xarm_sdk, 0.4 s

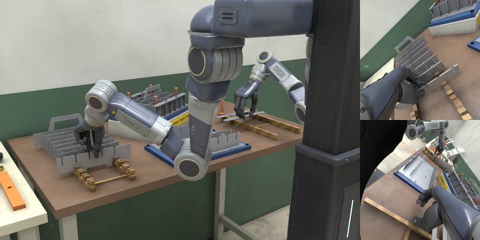R 457 -273 76, -1 0 -100, 1 100 0, 32, tips 15 23 125, 23 70 125, 6 70 125, -10 40 67, -22 39 60. L 454 369 60, 0 0 -100, -100 -1 0, 0, tips 15 -41 124, 24 -53 125, 5 -53 125, -10 -40 60, -19 -34 61. Base. Camera -590 766 505, 79 -54 -30, -56 -83 0
right.set_servo_cartesian([456.9, -272.9, 76.0, -179.9, -0.3, 179.7])
right.set_gripper_position(284)
right.move_thumb(15.2, 23.3, 124.6)
right.move_index(23.4, 70.4, 125.1)
right.move_middle(6.4, 70.2, 124.8)
right.move_ring(-9.8, 40.0, 66.5)
right.move_little(-21.6, 39.2, 59.9)
left.set_servo_cartesian([454.2, 369.2, 59.7, -180.0, -0.1, -89.7])
left.set_gripper_position(0)
left.move_thumb(14.9, -41.3, 123.7)
left.move_index(24.4, -52.6, 125.4)
left.move_middle(5.3, -53.0, 124.5)
left.move_ring(-9.7, -40.4, 59.9)
left.move_little(-18.6, -34.2, 61.5)
base.move(0.0, 0.0, 0.0)

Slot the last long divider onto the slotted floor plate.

right.set_servo_cartesian([456.9, -272.8, 76.0, -179.9, -0.3, 179.7])
right.set_gripper_position(286)
right.move_thumb(15.3, 23.0, 123.8)
right.move_index(23.4, 70.6, 125.1)
right.move_middle(6.4, 70.4, 124.8)
right.move_ring(-10.6, 40.0, 66.0)
right.move_little(-21.4, 39.2, 60.0)
left.set_servo_cartesian([453.2, 369.1, 74.8, -180.0, -0.1, -89.8])
left.move_thumb(20.9, -78.6, 101.4)
left.move_index(18.0, -31.8, 114.5)
left.move_middle(4.9, -35.3, 114.0)
left.move_ring(-9.9, -40.4, 59.3)
left.move_little(-17.5, -34.4, 61.9)
base.move(-0.2, 0.0, 0.0)
